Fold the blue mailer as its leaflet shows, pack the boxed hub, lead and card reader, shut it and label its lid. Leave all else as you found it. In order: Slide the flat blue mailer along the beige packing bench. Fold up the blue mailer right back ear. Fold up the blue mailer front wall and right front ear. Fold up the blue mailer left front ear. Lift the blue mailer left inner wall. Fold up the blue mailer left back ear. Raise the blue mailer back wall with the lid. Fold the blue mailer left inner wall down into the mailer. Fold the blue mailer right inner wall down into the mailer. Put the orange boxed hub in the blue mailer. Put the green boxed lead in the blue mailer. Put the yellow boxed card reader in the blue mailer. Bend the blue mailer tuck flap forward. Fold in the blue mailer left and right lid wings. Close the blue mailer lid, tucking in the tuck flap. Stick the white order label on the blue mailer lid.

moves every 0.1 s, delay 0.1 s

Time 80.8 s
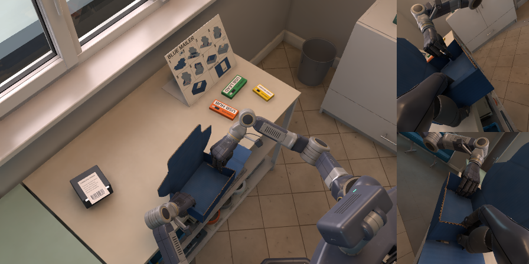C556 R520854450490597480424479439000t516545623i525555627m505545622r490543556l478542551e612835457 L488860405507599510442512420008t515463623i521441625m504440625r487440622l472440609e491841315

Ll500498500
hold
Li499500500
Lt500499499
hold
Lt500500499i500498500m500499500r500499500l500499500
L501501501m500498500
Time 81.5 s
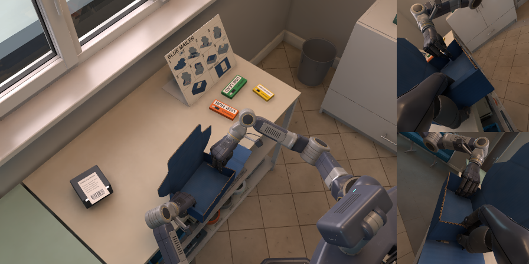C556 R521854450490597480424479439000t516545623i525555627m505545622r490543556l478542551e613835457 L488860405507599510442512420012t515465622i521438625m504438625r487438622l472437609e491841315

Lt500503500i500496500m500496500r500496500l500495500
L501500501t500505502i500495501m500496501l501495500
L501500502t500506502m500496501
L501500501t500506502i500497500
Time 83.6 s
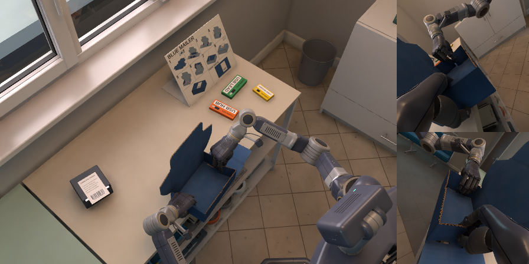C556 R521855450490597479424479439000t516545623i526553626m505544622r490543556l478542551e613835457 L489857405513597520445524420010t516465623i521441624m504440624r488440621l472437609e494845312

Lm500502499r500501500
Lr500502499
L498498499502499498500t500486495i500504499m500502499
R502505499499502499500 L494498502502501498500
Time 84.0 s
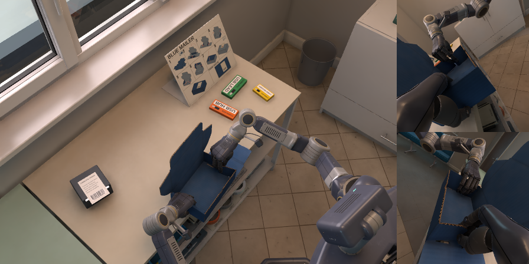C556 R521855450490597479424479439000t516545623i526553626m505544622r490543556l478542551e613835457 L489857405513597520445524420008t516464624i520441624m504441624r488441621l472436609e493845312

R502505498499505499500 L491498505502504499500
R502505498500506498500 L490498507502504499500m500501500
R502505499500505498500 L492498507502504499500
R503505499499504499500 L493498506502503499500e496491509
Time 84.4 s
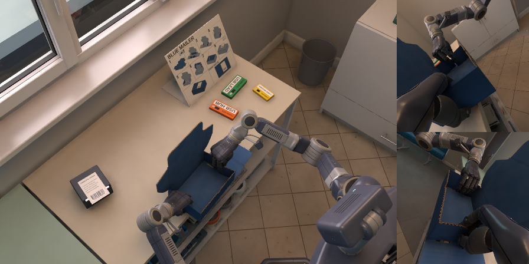C556 R520855450489597480419479445000t516545623i526553626m505544622r490543556l478542551e615836457 L485857407515597519438524425008t516465624i521442624m504442624r488441621l473436609e491841317

R503505499499503499500t500510496i494485494m500499500 L495498505501502499500
R502505498500502499500 L497498504
L498499502502500499500t500485495i500502500
hold
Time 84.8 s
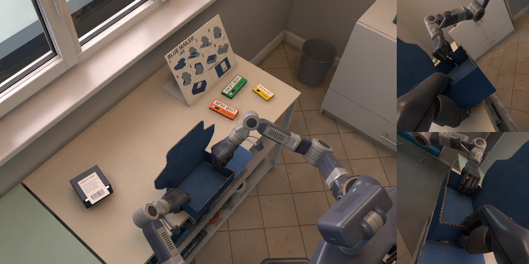C556 R520855450487597481417479448000t516545623i524554627m505544622r490543556l478542551e616837457 L483857409516597518436524427008t516465624i521442624m504442624r488442621l473436609e490838319

hold
hold
Lt501478491i500506497m500503499
Lt501475490i500508497m500504499r500501500
Lt500478492i500505498
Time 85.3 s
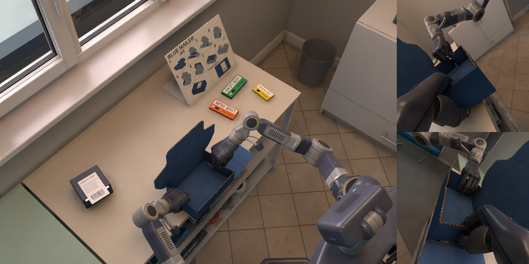C556 R520855450487597481417479448000t516545623i524554627m505544622r490543556l478542551e616837457 L483857409516597518436524427006t516464624i521444624m504443624r488442620l473436609e490838320

Lt500481493i499503499m500501499
Lt500491497i500502500m500501500l500501500
Rt499510497m500501500 Lt500500499i500501500m500500499l500499500
Lt500501500i500499500m500499500r500498500l500498500
hold
L502498500500499499500
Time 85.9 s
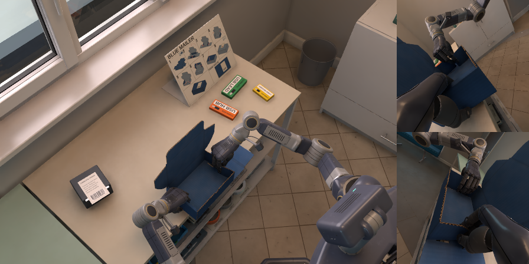C556 R520855450487597481417479448000t516545623i524555627m505544622r490543556l478542551e616837457 L483857409516597519436525427011t516467624i521442624m504442624r488441621l473434609e490839320

L505496501498498501500t500500499i500499500m500498500r500498500l500499500
R502505499499500499500 L506496501498498502500t500500499i500498499r500498500l500498500
L504497501t500499499m500498499l500499500
Li501500499l500501500
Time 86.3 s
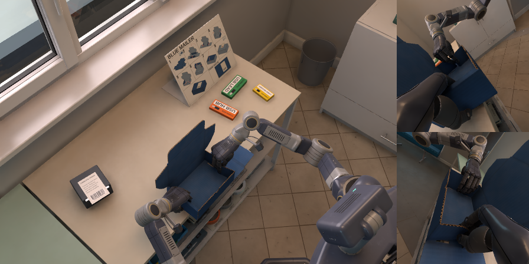C556 R520855450487597481417479449000t516545623i524555627m505544622r490543556l478542551e616837457 L484856409514597517437522425016t516470624i521439624m504439624r488438621l473433609e490838319

R502505499 Lt500497499
Lt500496499
Li499497501m500498501r500502501l500504500
Lt500491498i499500500m500499501
L502499500t501485496i499503499m500501500r500501500
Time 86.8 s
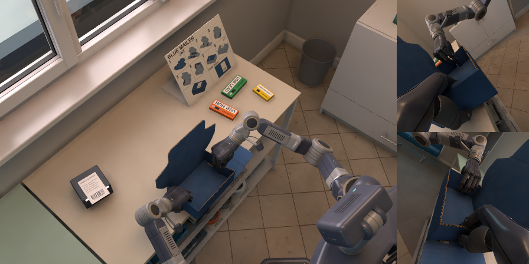C556 R520855450487597481417479449000t516545623i524555627m505545622r490543556l478542551e616837457 L484856409514597518437523425018t516470624i521437624m504437624r488438622l473436609e490838319

Lt501484496i499505499r500503499
Lt500486496
L502499501t500490497i500502500m500501500
Rt498508496 Lt500494498i500499500m500500501l500499500
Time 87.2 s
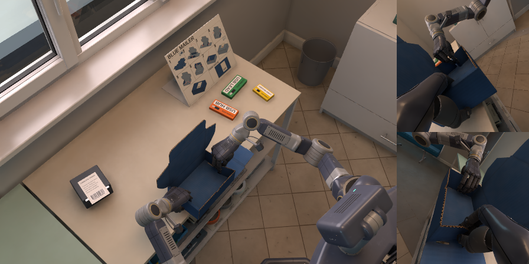C556 R520855449487597481417479449000t516545623i524554627m505545622r490543556l478542551e616837457 L485855409514597517437522425012t516466624i520440624m504439624r487440621l473437609e490838319

Lt499497499i500497501m500498501r500500501
L501503501499499500500t499499500i500497501r500499500
L501507501499499501500i500497501r500501500l500499500
L502509501499500502500t499499500
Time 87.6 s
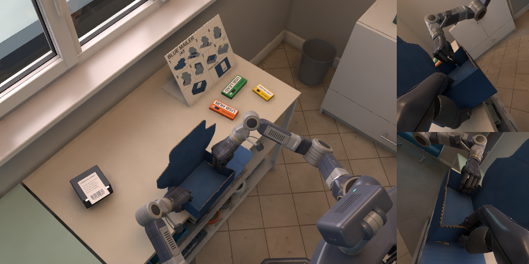C556 R520855449487597481417479449000t516545623i524554627m505544622r490543556l478542551e616837457 L485856409514598517438522425016t516468624i520438625m504437625r487439622l473436609e490838319

L501508500498500502500t500496499r500501500
L501506500t500490497i500503499m500501500r500502499
Ri497486494m500501501 L500503499t501484495i500507498m500503499r500503499
L500502499t501480493i500509497m500504498
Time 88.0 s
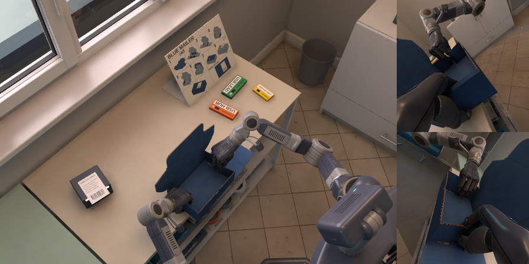C556 R520855449488597481417479448000t515545623i524554627m505544622r490543556l478542551e616837457 L485859409512598515437519424015t516468624i521438624m504437625r487440622l473436609e491839319

Li500506498
L500500500i500506498m500503499r501503499
L500500499r501504499
hold
L500500499t501487495i500507498l500501500
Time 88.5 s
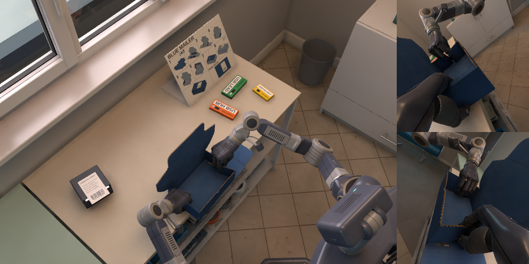C556 R520855449487597481417479448000t515545623i525553626m505544622r490543556l478542551e616837457 L485860409512598515437519425005t516461622i521441624m504441623r488441621l473435609e491839319

hold
L500500499m500503500
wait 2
Rt499504499i498493498 L500501499t501486496i499508498m500504499
Rt500499500i500499500m500499500 L500502499t501486495
Rt500498500i500501500m500502500 L500503499
Rt499500500i499499499m500501500 L500504499t501485495i500509497m501505498
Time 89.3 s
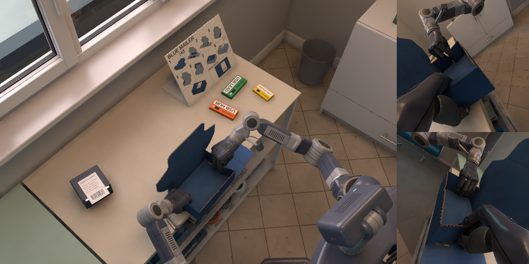C556 R520855450487597481417479448000t516545623i526555627m505544622r490543556l478542551e616837457 L484860409512598515437519425005t516461623i521441624m504441624r488441622l473436609e491840319

Rt499499500i499500499m500502500
Rt499497500i499501499m500504500
Rt499490501i500510499m500516502r500498503l500498503
Rt499489502i499509499m501520504r500499503l500498504 L500504499
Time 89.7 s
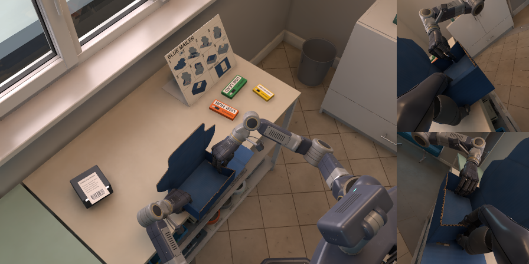C556 R521855450487597481417479448000t517544622i525557626m505545621r490543556l478542551e616837457 L484860409512598515437519425005t516461623i521441624m504441624r488441622l473436609e491840319

Ri499506499m501513503r500498506l501498508
Rt499495501i499499500m501504502r500499504l501499507
Rl500499506
Rt500496500i499500500m500502500r500500503l500500505
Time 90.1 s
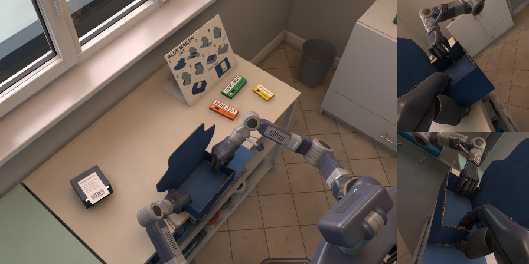C556 R521855449487597481417479448015t515533624i524564625m506563625r490541561l479539558e616837457 L484860409512598515437519425004t516461623i521441624m504441624r488441622l473436609e491840319

Ri500501500m500502500r499499504l500501505
Rr499499505
Rt500499500r500500505l500500502 Lt501486494i499510496m500506497r500505498l501500500
R500501500r500500504l500500501
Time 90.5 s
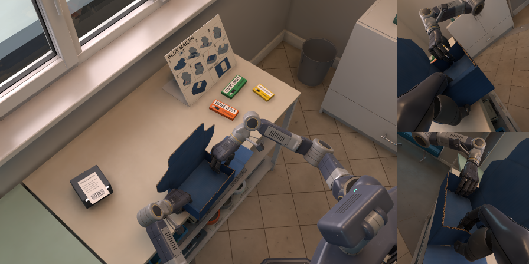C556 R521855449487597481417479448020t515529624i524564625m506564625r490540565l479539563e616837457 L484860409512598515437519425004t516461623i521441625m504441624r488441622l473436609e491840319

R500483500l500501500e497487506
R500462499499501499500t500498500i500502500m500502500l500501498e496477509 Lt501486495r501504499l499500500
R501455497500507501500r500500499l500501497e501480508
R500461492501513503500t500496500i500504500m500504500r500500498l500500498e507490505
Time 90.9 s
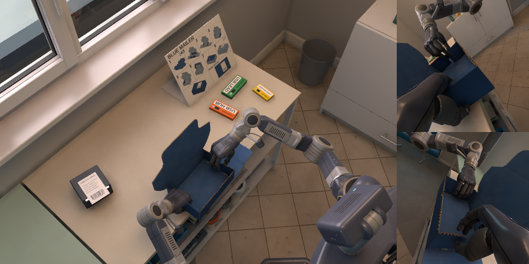C556 R521847450488597480416480449021t515529624i524564625m506565625r490540569l478540563e616832459 L484860409512598515437519425004t516461623i521442624m504442624r487442621l474436609e491840319

R499472483502516504500e510497503
R497481474502516504500t500497500i500504500m500503500l500499499e510499502
R495490467501516504500t500496500i500504500m500504500r500500499e507500501
R495496465501516504500
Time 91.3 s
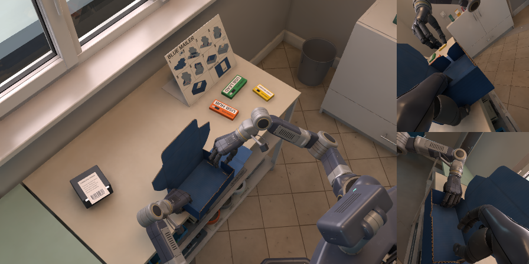C556 R520834443480597486408476468029t515525624i524569625m506569625r490540567l478540561e620830461 L484860409512598515437519425004t516461623i521442624m504442624r488442622l473436609e491840319

R495499464501516504500t500495500i500504500m500505500l501500499
R495499463501516504500m500503500
R494499463502516503500t500495500i500505500m500505500
R494499463502516503500m500503500
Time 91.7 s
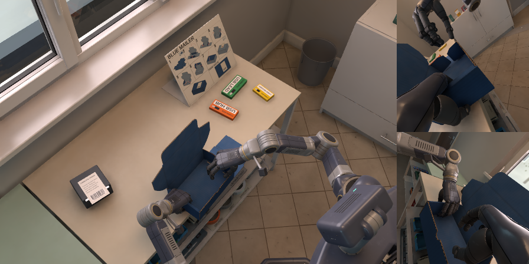C556 R517833428472596494405471490039t515520624i524574625m506574625r490540566l479539560e619830461 L484860409512598515437519425004t516461623i521442624m504442624r488442622l473436609e491840319

R494500464501516504500t500494500i500505500m500505500
R492502465501516504500t500497500m500503500
R488507468501515504500t500494500i500506500m500505500
R485512472501513503500t501497500i500503500m500503500
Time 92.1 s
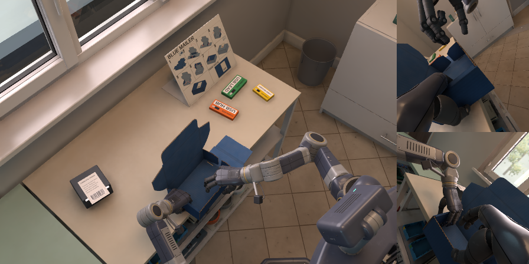C556 R513833411466594505407465515050t514514624i524579625m506580625r490540566l479539560e602828456 L484860409512598515437519425004t516461623i521442624m504442624r488442622l473436609e491840319

R483516479501508502500t501496500i500503500m500504500e472502486
R483517486m500502500e483503490 Lt500487495m500506497
R486515491e491506493
R490512494e494505494
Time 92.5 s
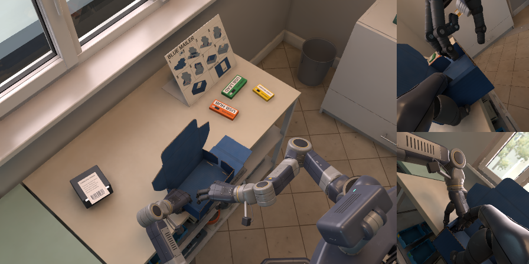C556 R507839403464593509410463523058t515510624i524583625m506584625r490540566l479539560e594829452 L484860409512598515437519425004t516461623i521441624m504442624r488442622l473436609e491840319

R495506497
hold
hold
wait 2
R501499499
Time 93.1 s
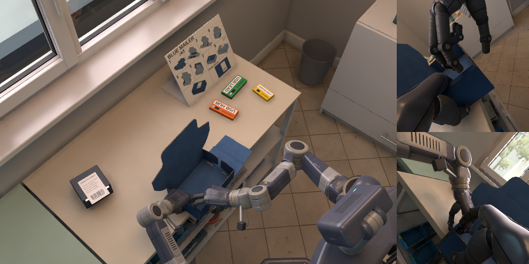C556 R504843402464593509410463523059t515510624i524583625m506584625r490540566l479539560e592830450 L484860409512598515437519425004t516461623i521441624m504442624r488442622l473436609e491840319

R502499499
hold
hold
hold
L500502499m501507497
